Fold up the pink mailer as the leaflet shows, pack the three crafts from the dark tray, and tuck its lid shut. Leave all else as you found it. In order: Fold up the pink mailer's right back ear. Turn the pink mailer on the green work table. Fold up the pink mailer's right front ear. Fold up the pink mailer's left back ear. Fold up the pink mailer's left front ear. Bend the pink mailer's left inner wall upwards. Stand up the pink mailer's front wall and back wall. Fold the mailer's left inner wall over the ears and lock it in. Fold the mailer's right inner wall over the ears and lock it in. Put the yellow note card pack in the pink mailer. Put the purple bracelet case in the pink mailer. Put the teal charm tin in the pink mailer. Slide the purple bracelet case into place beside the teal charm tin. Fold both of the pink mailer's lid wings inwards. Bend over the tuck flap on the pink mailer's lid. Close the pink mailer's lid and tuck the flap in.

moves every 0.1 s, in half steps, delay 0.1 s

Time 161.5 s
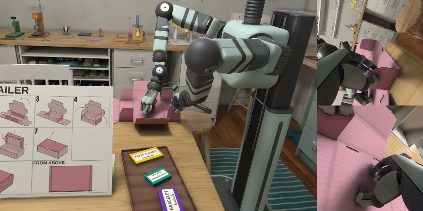C524 R499629516499600498451498413016t514520590i514559591m506537562r492534555e512523579 L527616504464590524501526404004t513467603i519444606m504456605r490454601e532535414

Rt500499501 Li499506498r501505498
Li500506498
Li500506498m500506497r500506497
hold
hold
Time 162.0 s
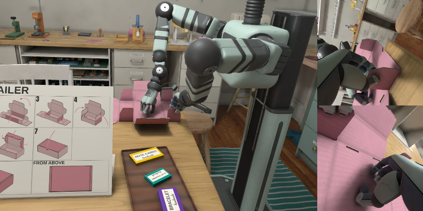C524 R499629516499600498451498413016t514520590i514559591m506537562r492534555e512523579 L527616504464590524501526404000t513468604i518454604m504456605r490455601e532535414

hold
L492496503501500484500
L482492502503500470500
L476490500503500464500
L476492498503500462500
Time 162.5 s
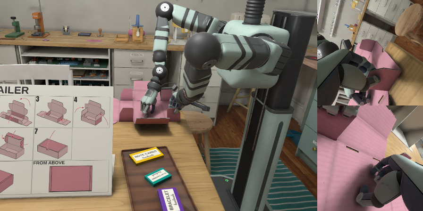C524 R499629516499600498451498413016t514520590i514559591m506537562r492534555e512523579 L526615504474593525503527404000t513468604i518455603m504457605r489456600e532530416

L474492498505498461500
Rt500499501 L472494496505498461500
R507522509502504498500 L470496497503498462500
R507522509500510500500 L470498497503498462500
R505520510498512502500 L470500499503498464500
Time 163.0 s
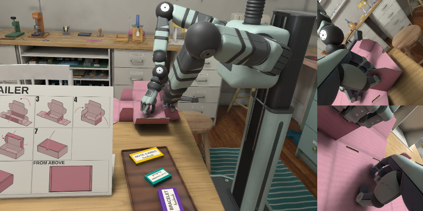C524 R499629516499600497450497413016t514520590i514559591m506537562r492534555e512523580 L521613503508596529513527405000t514469604i518455603m504457605r489456600e531525419

R505520510498512502500 L470502497505498463500
R505520510498512502500 L470504497505498461500
R503520510498512502500 L470506497503500466500
R503518510498512502500t503498502 L468512497502500478500
R503518510498512502500 L464514497
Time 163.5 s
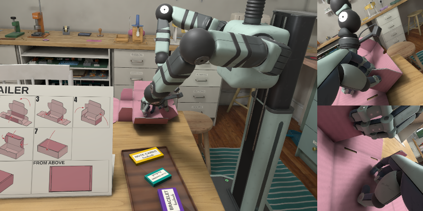C524 R499629517495600493442491419015t512521589i514560592m506537562r492534555e512526582 L516613503539586532522525406000t515469604i518456603m504457604r489456600e528530421

Rt503497502i499503503 L464520497i499505498r501502499
Rt503497502i499501502 L468524499i499506497r501504499
L470530499
R505514510502500498500t504496502i500500501 L472534498i500506497r501504498
R502488520i500499501 L480530506
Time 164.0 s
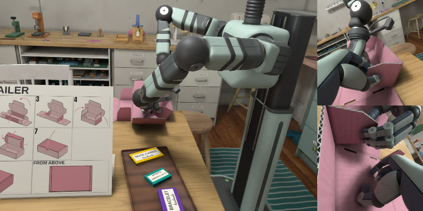C524 R499629517493599491438489423016t513521589i513562593m506537562r492534555e512527583 L508616502543585532523525406000t516469604i517457602m504457604r490456601e526536425

R497460532 L491524513
R489446533t500499501i500498499 L501516512
R486452527t498501500i501498498 L506510503
R492472503502496500500e511478507 L509508489500498500500
R498488476504490498500 L510508475500496500500
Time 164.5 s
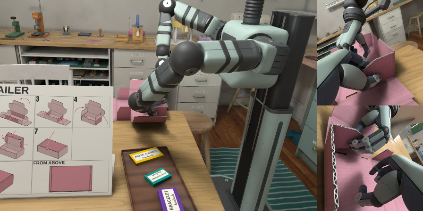C524 R496621524494599492438490422018t516518591i514560593m506537562r492534555e516518589 L505620504542585532523525406000t516468604i518457602m504458604r491459599e525539427

R503494462504488498500t499501500i500500499 L514508459
R504494459504488498500 L517508446498496502500
R507494461504488498500 L521508440498494502500i500504498e524496456
R507494461504488498500 L519506442500494500500
R507494461504488498500 L521506442500496500500
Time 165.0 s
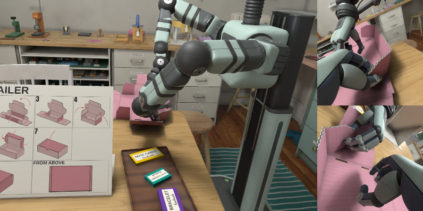C524 R497618515497600495446494416016t514520591i514559592m506537562r492534555e515515582 L508620494541585534526524407000t517468604i518456602m504459603r491460599e529537419

R505494461504488498500 L521506442500496500500
R505494463504490498500 L521506442498496500500
R507494463504490498500 L519506444498494500500
R507494463504488498500 L516504454
R505494465504488498500 L513504465
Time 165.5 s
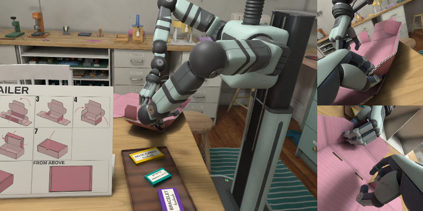C524 R498617505499600498454498411016t514520591i514559591m506537562r492534555e514513571 L512620479539585536530525408000t516469604i518457602m504457604r491459599e536535410

R502496480 L508504481
R503500494500498500500
R502500502
hold
hold
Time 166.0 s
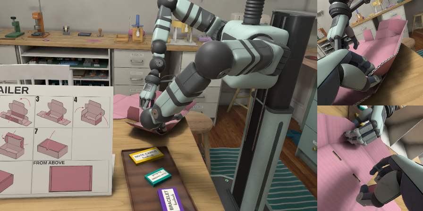C524 R499616500500600500459500409016t514520591i514559591m506537562r492534555e514512567 L514620475539585536531525408000t515469604i518457602m504457604r491459599e538534407

hold
hold
R502498504
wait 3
R513478537500502500500
R522458572500504500500
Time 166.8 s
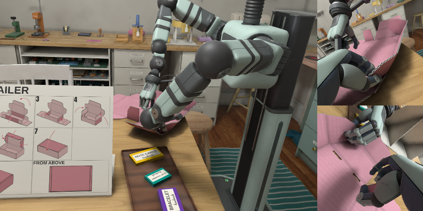C524 R499616501500600500459500409016t514520591i514559591m506537562r492534555e514512567 L514620475539585536531525408000t515469604i518457602m504457604r491459599e538534407

R526458594500504500500 L504502502498498500500
R527470600500504500500
R525480602500504500500
R525488602500506500500e551498606
R525496600500506500500
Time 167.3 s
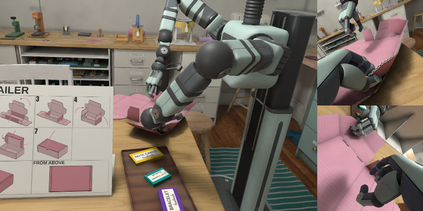C524 R504608524500600500456500410016t514520591i514559591m506537562r492534555e524503589 L514620475539585536532525408000t515469604i518457602m504457604r491459599e538534407

R525506600500504500500
R524524592500504500500
R521542578500504500500 Li500504498
R512552547 Lm500503498
R504550518
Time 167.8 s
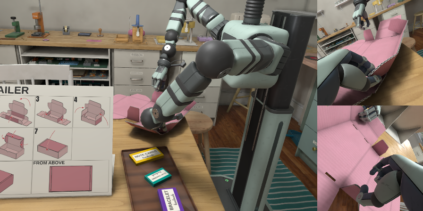C524 R510612549500600499452499412016t514520591i514559591m506537562r492534555e538509613 L514620475539585536532525408000t515469604i518457602m504457604r491459599e538534407

R500532502502502500500 Lm500503499
hold
Rm499501503
Rm499500503
Rt500501500i500498500m500500505
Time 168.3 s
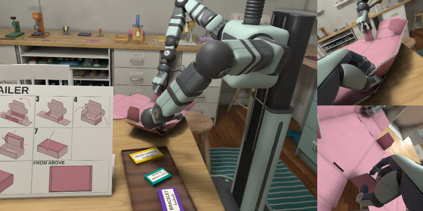C524 R510618551499600500451500413016t514520591i514559591m506536558r492534555e536514615 L514620475539585536532525408000t515469604i519457602m504457604r491459599e538534407

Rt500505500i500495500m500500505
hold
Ri501495500m500501504
Ri501495500
Rt501501499i501495500
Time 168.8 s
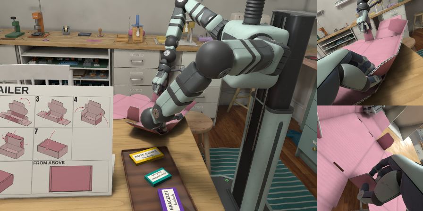C524 R510618551499600500451500413009t514524591i515554592m505536558r492534555e536514615 L514620475539585536532525408000t515469604i519457602m504457604r491459599e538534407

Rt500502499i500495500
Rt500503500i500495500
Rt500503500i500495500
Rt500503500i501495500
Rt500504500i501496500
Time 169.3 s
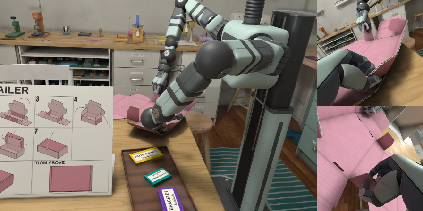C524 R510618551499600500451500413002t514527591i515547592m506536558r492534555e536514615 L514620475539585536532525408000t515469604i519457602m504457604r491459599e538534407

Rt500504500i500499500
Rt500504500
Rt500504500i500500499
Rt501502499i501497498
Rt501506496i502492495m500500502r500500498
Rt501510493i502488493m500501500
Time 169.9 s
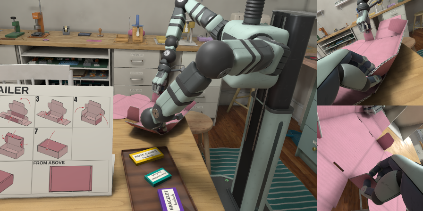C524 R510618551499600500451500413000t514532591i516545592m506536558r492534555e536514615 L514620475539585536532525408000t515469604i519457602m504457604r491459599e538534407

Rt501511493m500500498r500500497
R502502500i500488493m500500498
R502500502t502511494i501489493m500500498r500500498
Rm500500498r500500498
Rm500501498r500500498
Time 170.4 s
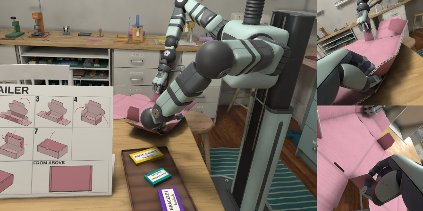C524 R510618551500600500451500413000t514532590i516544592m506537555r492534552e536515615 L514620475539585536532525408000t515469604i519457602m504457604r491459599e538534407

hold
Rt503511493m500501499r500500498 Lt499492497i499503498m500502499
Lt500497500i500501500m500501500
Lt500501500i500499500m500499500r500499500
Rr500501499
Lt500500499i500499500m500499500r500499500
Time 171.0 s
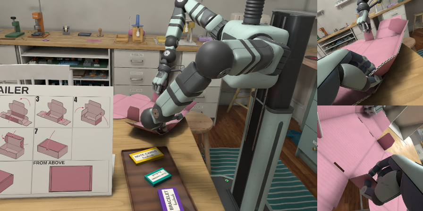C524 R510618551500600500451500413000t514532590i517544592m506538553r492534548e536514615 L514621475539585536532525408001t516470604i519456602m504456604r491459599e538534407

Lt500500499i500499500m500499500r500499500
Lt500502500i501497501m500497500r500497500
Rr499501499 Lt499507500i501491502m500491500r500492501
Lt498510500i500487502m500486500r499485502
Lt497509500i499489502m500488501r499486503
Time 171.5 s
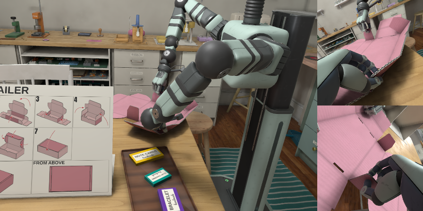C524 R510618551500600500451500413000t514532590i517544592m506538553r492535548e536514615 L514621474539585536532524408009t515474604i520452603m504452604r491454599e538534407

Lt498504501i498494502m499494501
Lt499500501r500497501
hold
Lt500499500m500501500
L500496498
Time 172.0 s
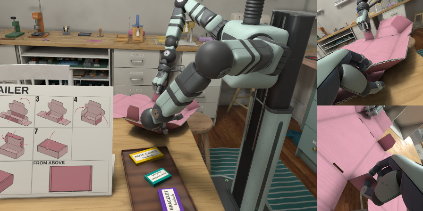C524 R510618551500600500451500413000t514532590i517544592m506538553r491536547e536514615 L514621475539585536532524408027t513481605i518441606m503441605r490441602e538534407

L491480491
L482462483
L480452480
R500500498500498500500 L482448479
R492500495500494500500 L489440487
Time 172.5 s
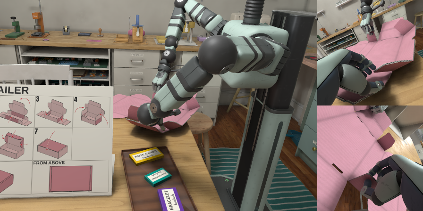C524 R510618551500600500451500413000t514532590i516544592m506538553r491536547e536514615 L511614472539585536532524408026t513480605i518441606m503441605r490441602e540530406

R481500488500490500500 L500436496
R468498479500482500500 L516456497501500508500e530472481
R457498472500476500500 L530482493499498516500
R453498466500474500500 L538496493500496518500
R455500464500476500500 L539498493500496518500
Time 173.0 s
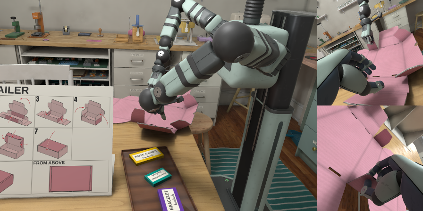C524 R504618547500600500462500407000t514532590i516544592m506538553r491536547e530514608 L512603470534587536531526409026t513480605i518441606m503441605r490441602e547522402

R455500464500474500500 L539498491500496520500
R455500464500474502500 L539498491500494520500
R455498464498474502500 L538498493500494520500
R456500462498474500500 L538498493500496520500
R458500461500476500500 L538498493500496518500
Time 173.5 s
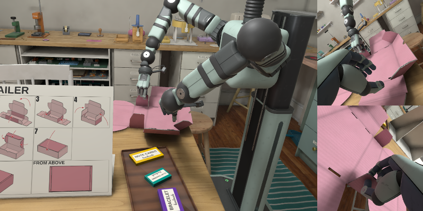C524 R491618537500600500485500401000t514532590i516544592m506538553r491536547e521515596 L521603467516592537530531410026t513480605i518441606m503441605r490441602e559519395

R458500459500476500500 L539500493500496518500
R458500457500474500500 L539500493500496520500
R460500457500474502500t504511494 L539498493500496520500
R469500465500480502500 L538498493498496518500
R480500476500486500500 L536498495497496516500e557516483
